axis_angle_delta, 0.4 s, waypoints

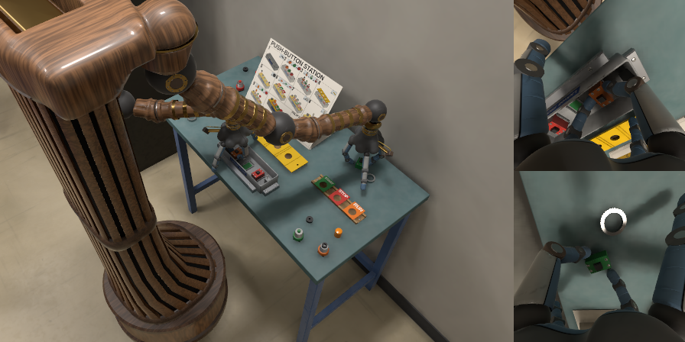R 759 -461 26, 0 0 -100, -66 75 0, 52, tips 0 -35 179, 146 0 158, 0 36 179, -146 0 157. L 412 -83 30, 6 6 -100, -4 100 6, 24, tips 0 21 178, 116 0 177, -1 -23 178, -115 0 177. Base. Camera -374 -1039 1458, 43 45 -78, 73 -68 1

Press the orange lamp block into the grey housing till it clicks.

right position: 0.0 0.0 0.0; thumb: 0.0 0.0 0.0; index: 0.0 0.0 0.0; middle: 0.0 0.0 0.0; ring: 0.0 0.0 0.0
left position: 0.2 0.2 -1.0; rotation: -0.45 0.55 0.71 0.7; gripper: 0.9; thumb: -0.1 -1.8 -1.0; index: 0.1 0.0 -0.1; middle: 0.4 2.4 -1.4; ring: 0.0 0.0 0.0
base: 0.0 0.0 0.0
